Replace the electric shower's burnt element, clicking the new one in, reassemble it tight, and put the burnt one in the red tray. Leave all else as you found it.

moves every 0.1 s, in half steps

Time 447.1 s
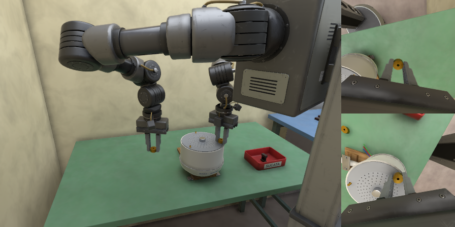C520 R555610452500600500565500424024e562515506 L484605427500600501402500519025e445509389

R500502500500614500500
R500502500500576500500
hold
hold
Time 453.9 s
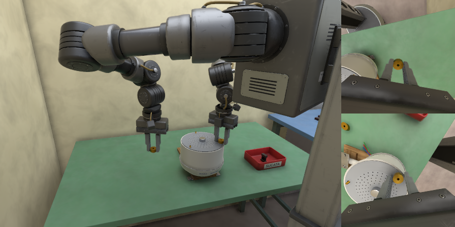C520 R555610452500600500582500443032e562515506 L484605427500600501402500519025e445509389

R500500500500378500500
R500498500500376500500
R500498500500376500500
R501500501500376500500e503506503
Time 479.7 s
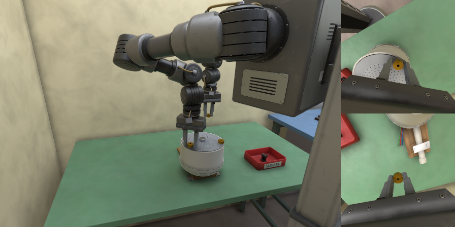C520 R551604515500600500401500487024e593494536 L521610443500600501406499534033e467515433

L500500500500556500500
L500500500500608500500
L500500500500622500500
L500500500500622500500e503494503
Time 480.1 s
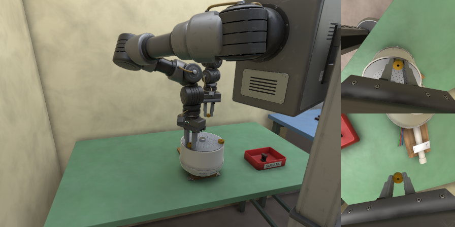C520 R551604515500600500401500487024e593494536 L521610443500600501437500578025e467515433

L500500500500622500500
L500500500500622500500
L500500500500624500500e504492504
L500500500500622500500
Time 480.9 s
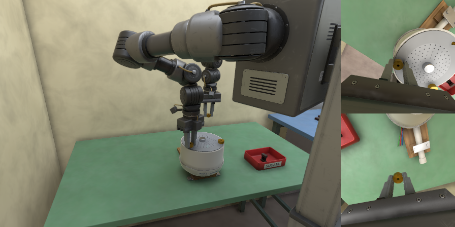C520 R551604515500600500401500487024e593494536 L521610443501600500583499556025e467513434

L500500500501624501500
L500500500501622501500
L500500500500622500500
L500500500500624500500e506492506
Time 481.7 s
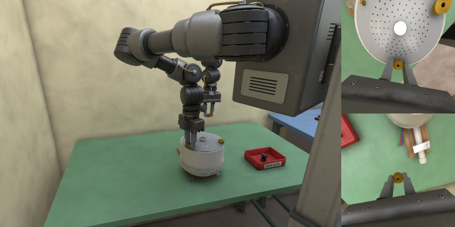C520 R551604515500600500401500487024e593494536 L521610443500600500547500411025e468511436

L500500500500622500500
L500500500500622500500
L500500500500624500500
L500500500500622500500e503490506
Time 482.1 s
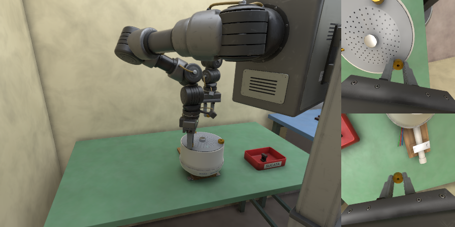C520 R551604515500600500401500487024e593494536 L521610443500600500465500406025e469510436

L500500500500614500500
L500500500500576500500
L500500500500534500500
hold
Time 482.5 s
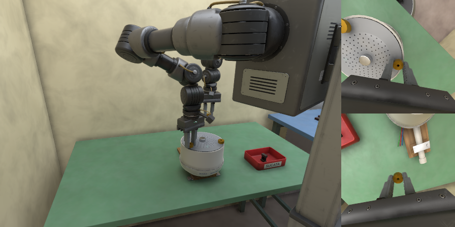C520 R551604515500600500401500487024e593494536 L521610443500600500422500438025e469508437

hold
hold
L500500500500452500510
L500500500500406500507
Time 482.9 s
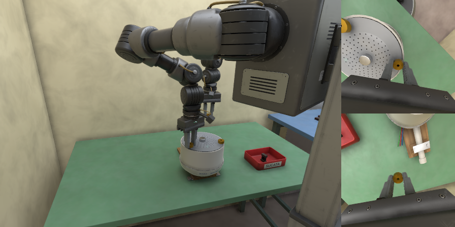C520 R551604515500600500401500487024e593494536 L521610443500600500428500431025e469509437

L500500500500382500500e497504497
L501500499500378500500
L501500499500378500500
L501500499500376500500
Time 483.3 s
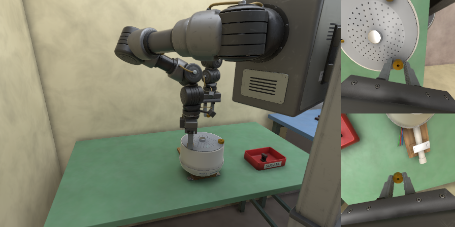C520 R551604515500600500401500487024e593494536 L521610443500600500501500400032e469510436

L500500500500376500500e497502497
L500500500500378500500
L500500500500378500500
L500500500500378500500
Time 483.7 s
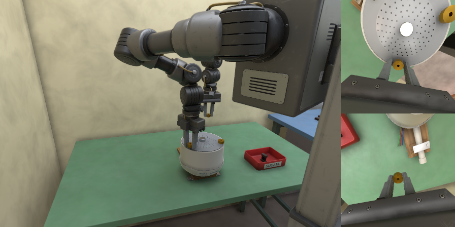C520 R551604515500600500401500487024e593494536 L521610443500600500575499433032e468511435

L500500500500376500500e499500499
L500500500500376500500
L500498500500378500500
L501500499500378500500
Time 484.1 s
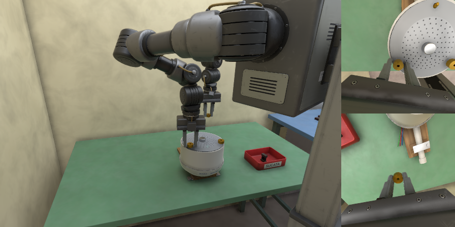C520 R551604515500600500401500487024e593494536 L521610443501600500599499512032e467512435

L500500500500378500500
L500500500499378501500
L500500500500378500500e506500503
L503500500500378500500
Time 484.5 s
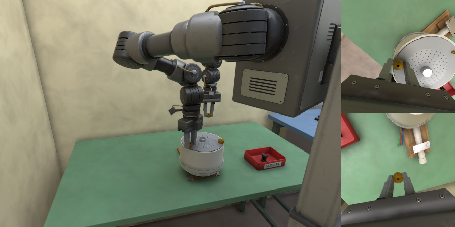C520 R551604515500600500401500487024e593494536 L521610443500600500558500581032e467513434

L500498500500378500500
L500498500500378500500
L500500500500378500500
L501500499500378500500e501504501
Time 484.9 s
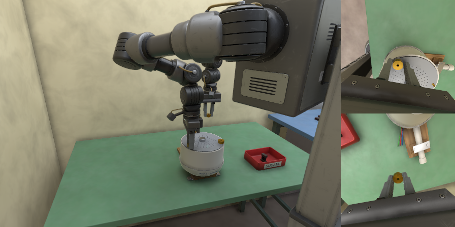C520 R551604515500600500401500487024e593494536 L521610443500600501479499598032e467514434

L500500500500376500500
L500500500500376500500
L500500500500378500500
L500500500500392500467e501500501
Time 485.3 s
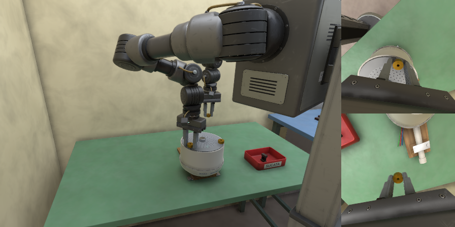C520 R551604515500600500401500487024e593494536 L521610443500600501413499550032e467515433

L500500500500472500500
L501500499500558500500
L500500500500608500500
L500500500500620500500e499492501
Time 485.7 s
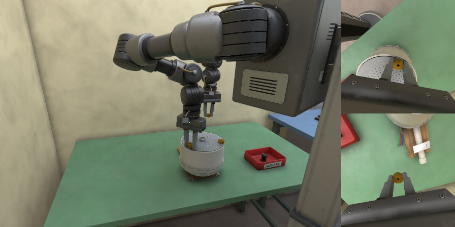C520 R551604515500600500401500487024e593494536 L521610443500600501422500563025e467515433

L500500500500622500500
L500500500500624500500
L500500500500622500500
L500500500500624500500
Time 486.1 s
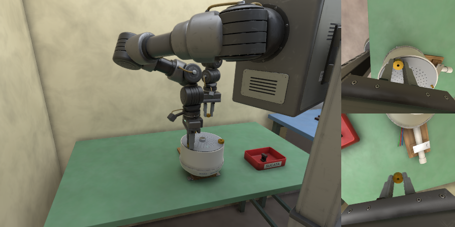C520 R551604515500600500401500487024e593494536 L521610443500600500495500600025e467514434

L500500500500622500500e506492506
L500500500500622500500
L500500500500622500500
L500500500500624500500
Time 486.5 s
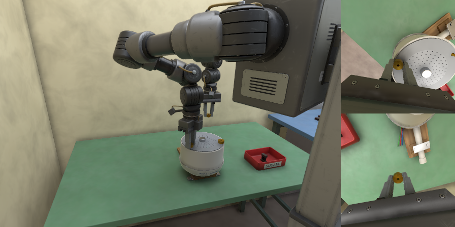C520 R551604515500600500401500487024e593494536 L521610443501600500570500571025e467513434

L500500500501624501500e504492507
L500500500501622501500
L500500500500622500500
L500500500500624500500
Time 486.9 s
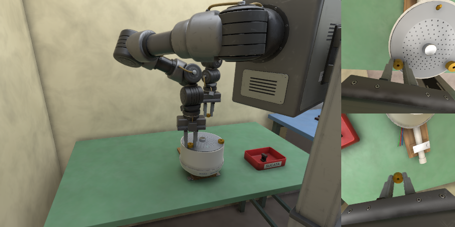C520 R551604515500600500401500487024e593494536 L521610443500600500600500496025e468512435

L500500500500622500500e501492504
L500500500500622500500
L500500500500622500500
L500500500500622500500
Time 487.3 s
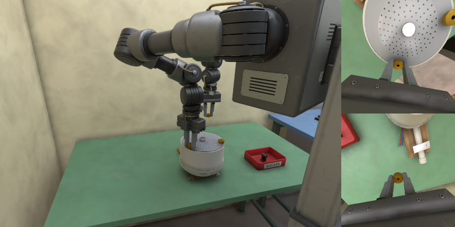C520 R551604515500600500401500487024e593494536 L521610443500600500564500423025e468511436

L500500500500624500500e503490506
L500500500500622500500
L500500500500622500500
L500500500500622500500
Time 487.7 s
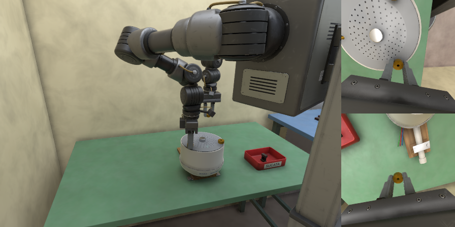C520 R551604515500600500401500487024e593494536 L521610443500600500486500401025e469510436

L500500500500624500500
L500500500500614500500e503492506
L500500500500576500500
L501500499500534500500
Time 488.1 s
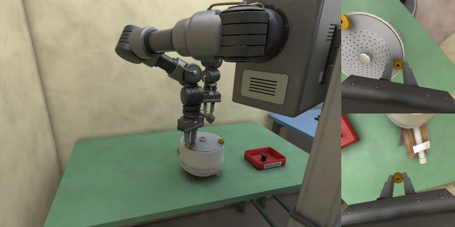C520 R551604515500600500401500487024e593494536 L521610443500600500424500435025e469509437

hold
hold
hold
hold
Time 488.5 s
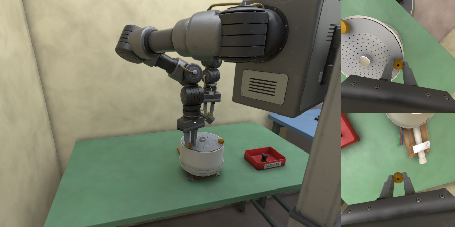C520 R551604515500600500401500487024e593494536 L521610443500600500422500438025e469509437

L501500499500454500510
L501500499500406500508
L500500500500380500500
L500500500500378500500e497502497
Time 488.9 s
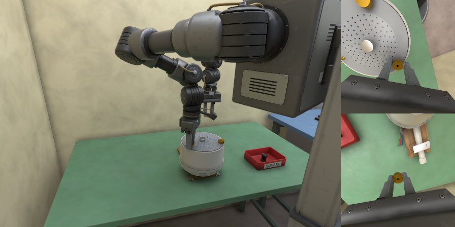C520 R551604515500600500401500487024e593494536 L521610443500600499471499404033e469510437

L500500500500378500500
L500500500500378500500
L500500500500378500500
L500498500500376500500e500502497
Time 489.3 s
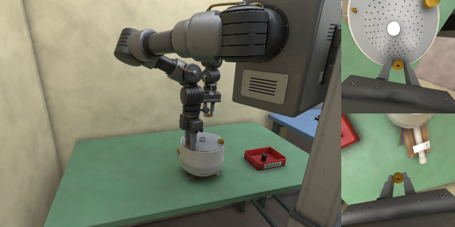C520 R551604515500600500401500487024e593494536 L521610443500600499551499414033e468511436

L500500500500378500500
L500500500500378500500
L500500500500380500500
L500500500500378500500e499500499
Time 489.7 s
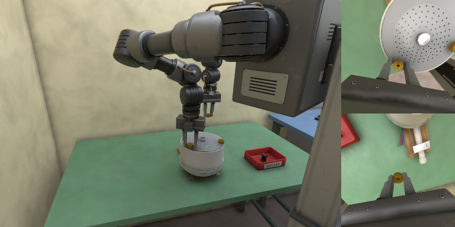C520 R551604515500600500401500487024e593494536 L521610443501600500598499480033e467512435

L500500500500378500500
L500498500499378501500
L503498500499378501500
L500500500500378500500
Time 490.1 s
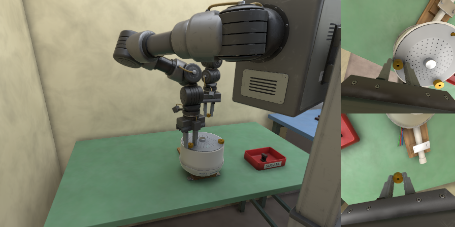C520 R551604515500600500401500487024e593494536 L521610443500600500581500559033e467512434

L500500500500378500500
L500500500500378500500e499502499
L500500500500378500500
L500500500500378500500
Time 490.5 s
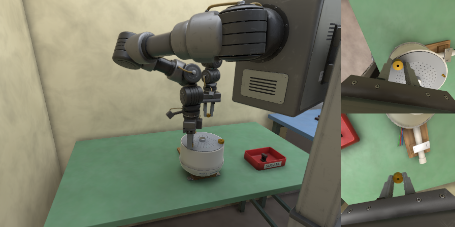C520 R551604515500600500401500487024e593494536 L521610443501600500510500599033e467514434

L501500499500378500500
L500500500499376501500e503504503
L500500500499378501500
L500500500500378500500e503498503
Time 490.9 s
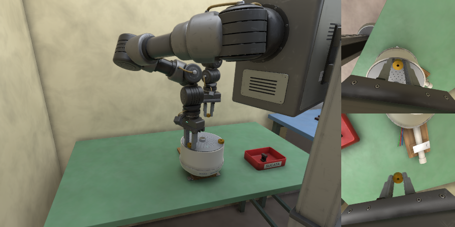C520 R551604515500600500401500487024e593494536 L521610443500600500433500574033e467515434

L501500499500378500500
L500498500500392500467
L500500500500468500500
L500500500500550500500
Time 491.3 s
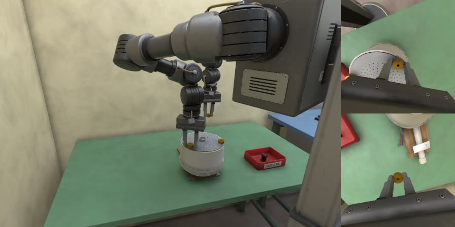C520 R551604515500600500401500487024e593494536 L521610443500600500407500537027e467515433

L500500500500602500500
L500500500500614500500e500492503
L500500500500614500500
L500500500500614500500
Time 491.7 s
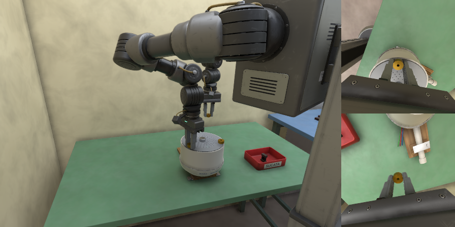C520 R551604515500600500401500487024e593494536 L521610443500600500458500591026e467515434

L500500500500616500500
L500500500500616500500e500492503
L500500500500614500500
L500500500500614500500
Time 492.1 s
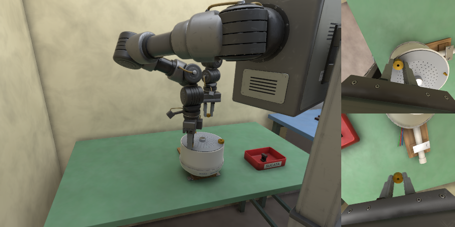C520 R551604515500600500401500487024e593494536 L521610443500600500534500594026e467514434

L500500500500614500500
L500500500500616500500e501492504
L500500500500616500500
L500500500500614500500
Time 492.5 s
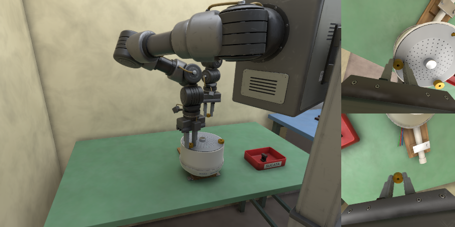C520 R551604515500600500401500487024e593494536 L521610443500600500591500542026e468513435

L500500500500614500500
L500500500500614500500e501492504
L500500500500616500500
L500500500500616500500
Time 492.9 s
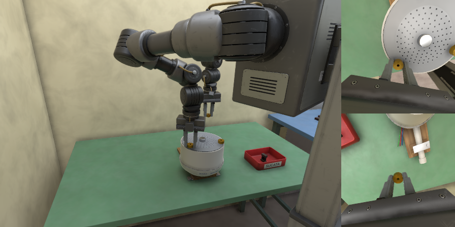C520 R551604515500600500401500487024e593494536 L521610443500600500594500466026e468512435

L500500500500614500500
L500500500500614500500e503492506
L500500500500614500500
L500500500500614500500
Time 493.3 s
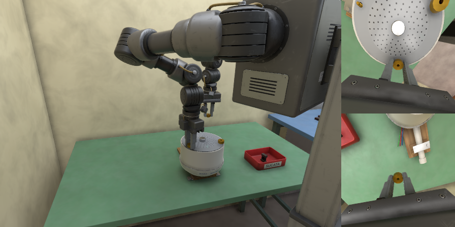C520 R551604515500600500401500487024e593494536 L521610443500600500543500410026e468511436

L500500500500614500500
L500500500500614500500e506492506
L500500500500616500500
L500500500500608500500
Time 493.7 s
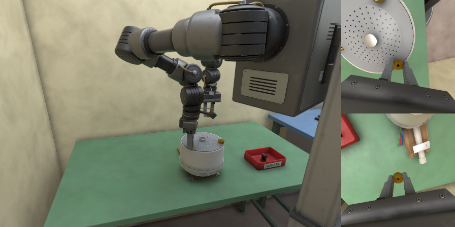C520 R551604515500600500401500487024e593494536 L521610443500600500468500405026e469509437

L500500500500572500500
L500500500500530500500
hold
hold
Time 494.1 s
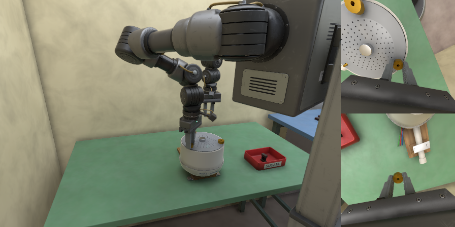C520 R551604515500600500401500487024e593494536 L521610443500600500448500415024e469509437

L500500500500528500500
L500500500500550500500
L500500500500544500500
hold
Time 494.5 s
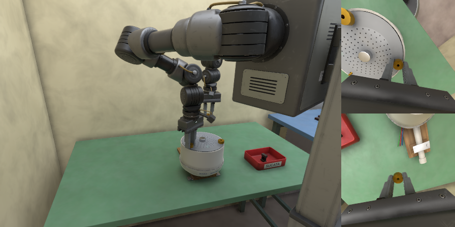C520 R551604515500600500401500487024e593494536 L521610443500600500431500428024e469509437

L501500499500508500500
hold
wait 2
L501498499500504500518
hold
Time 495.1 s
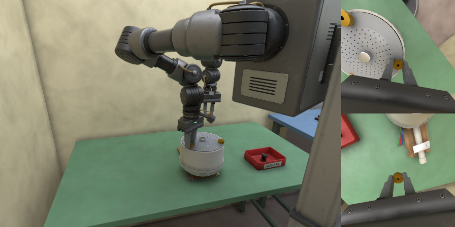C520 R551604515500600500401500487024e593494536 L521610443500600500430500429024e469509437

hold
R500498497500498500500 L500496500
R491498483500494500500 L500480500
R480496463500490500500 L497462497500498500500
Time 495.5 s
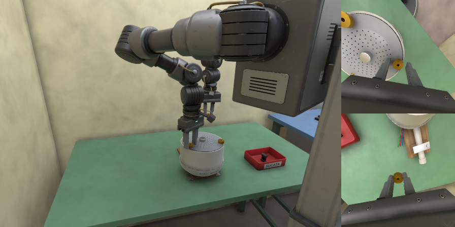C520 R551604514500600500401500485024e592494536 L521609443500600500429500430042e469508437

R465496438500488500500 L486454489500488500500
R457494418500488500500 L467456476500478500500e473452471
R449492406500486500500 L444466457500470500500e453462443
R445492402500486500500 L426476441500468500500e437468413
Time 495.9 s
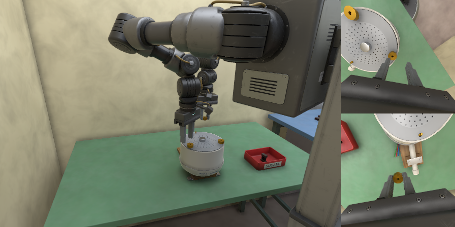C520 R543603500500600500403500477024e581495528 L515600439499600500438500421042e464499431

R445498402500488500500 L416484434500468500500
R451504407500488500500 L413488434499468499500
R460506424500488500500 L414488436499466499500e433504354
R471506444499486501500 L420488439500466500500e447508356
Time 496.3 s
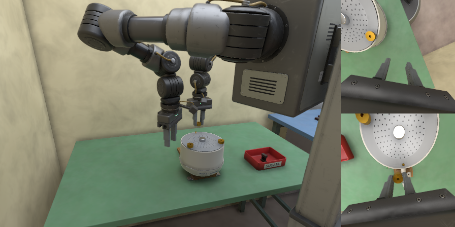C520 R533603482500600500405500468024e568497516 L498598427500600500457500409042e450497406

R483506466499486501500 L434492450499468501500
R490502482500488500500 L452494464499468501500
R496500496500492500500 L471494481499468501500
L484496490500470500500
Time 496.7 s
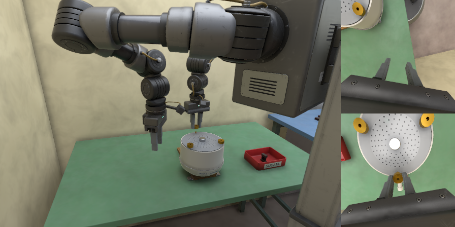C520 R530604477500600500408500461024e565497512 L488596418500600500479500402042e445497388

L493498496500480500500
L499500499
hold
hold
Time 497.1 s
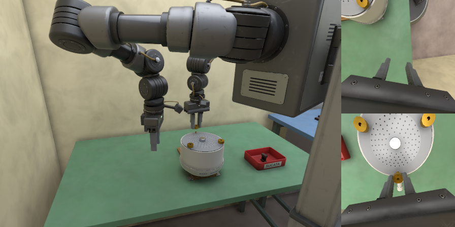C520 R530604477500600500408500460024e565498512 L487596418500600500487500401042e445497386

hold
hold
L501500501
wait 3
R500512500
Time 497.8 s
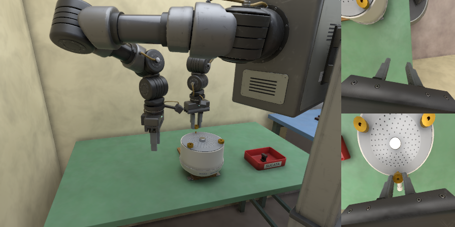C520 R530604477500600500408500461024e565498512 L487596418500600500487500401042e445497386

R500526500
R501528499
R500518500
R500510500
